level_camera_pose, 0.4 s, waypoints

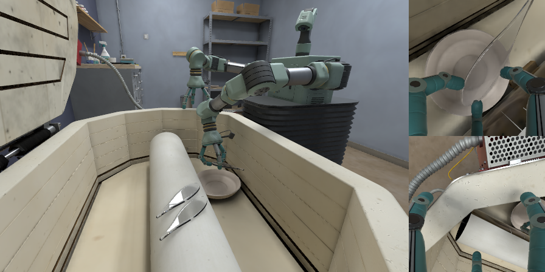R -44 180 1036, 0 100 0, 26 0 -96, 142, tips 0 -82 147, 71 41 147, -71 41 147. L 55 390 742, 17 91 -38, 21 -41 -89, 52, tips 0 48 147, 24 -15 132, -22 -12 131. Camera 555, 0 33 94, 100 -1 0
R489545509500600500526500404142t500500500i500500500m500500500 L514598436517591462521459411052t500500500i500500500m500500500

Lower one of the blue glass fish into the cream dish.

L514601437518591462522458412036t500497500i485505492m512499495
